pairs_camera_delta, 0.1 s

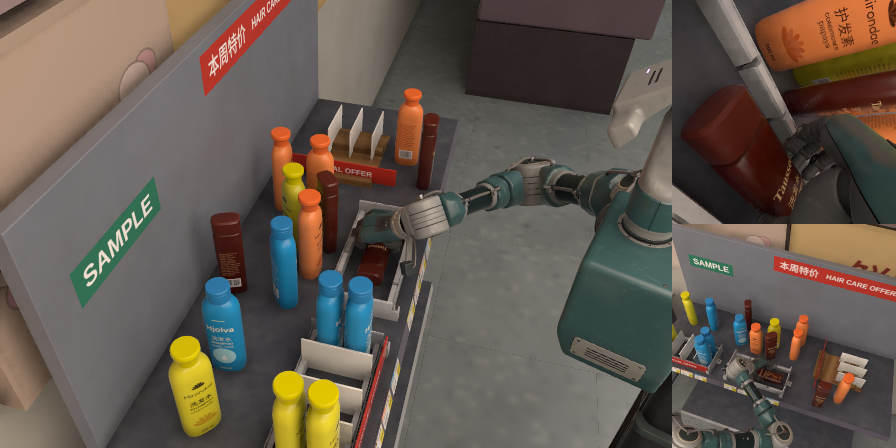R 97 50 1393, 13 34 93, -96 -17 20, 51, tips 15 15 124, 21 81 126, 4 81 125, -12 77 122, -27 79 109. Base. Camera 975, 1 -76 -65

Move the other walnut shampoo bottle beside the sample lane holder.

position x=+0 y=+0 z=+0 grip=-17 thumb thumb_x=+2 thumb_y=+30 thumb_z=-7 index index_x=-1 index_y=-17 index_z=-3 middle middle_x=+0 middle_y=-9 middle_z=-2 ring ring_x=+0 ring_y=-2 ring_z=+0 little little_x=+0 little_y=-2 little_z=+0
